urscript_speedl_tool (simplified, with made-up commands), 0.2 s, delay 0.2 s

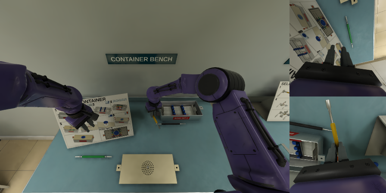R 56 626 432, 0 100 0, -93 0 -37, 10. L -281 494 266, 0 100 0, -49 0 -87, 22. Base. Camera 1537, 0 72 70, 100 0 0

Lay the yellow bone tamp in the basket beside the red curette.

right: speedl(in_tool([0.064, -0.110, -0.030, -0.01, -0.02, -0.69]), a=5)
right: rq_move(254)
left: speedl(in_tool([0.000, 0.000, 0.000, 0.00, 0.00, 0.00]), a=5)
left: rq_move(195)
set_base([0.000, 0.000, 0.00])
